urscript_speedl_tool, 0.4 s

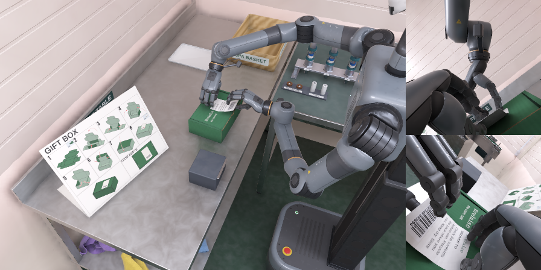R 42 1004 1124, -1 100 -1, -43 -1 -90, 29, tips 17 24 123, 26 70 125, 6 70 125, -15 71 121. L 132 978 1082, -73 61 30, 56 79 -24, 30, tips 17 -23 124, 26 -70 125, 6 -70 125, -15 -70 121. Base. Camera 1099, 0 74 67, 100 0 0

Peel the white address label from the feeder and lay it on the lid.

speedl(in_tool([0.000, 0.000, 0.000, 0.00, 0.00, 0.00]), a=5) # right
rq_move(162) # right
set_thumb([0.000, -0.004, 0.002]) # right
set_index([0.000, 0.000, 0.000]) # right
set_middle([0.000, 0.000, 0.000]) # right
set_ring([0.000, 0.000, 0.000]) # right
speedl(in_tool([0.007, -0.017, 0.017, 0.00, 0.00, 0.00]), a=5) # left
rq_move(174) # left
set_thumb([0.000, 0.000, 0.000]) # left
set_index([0.000, 0.000, 0.000]) # left
set_middle([0.000, 0.000, 0.000]) # left
set_ring([0.000, 0.000, 0.000]) # left
set_base([0.000, 0.000, 0.000])
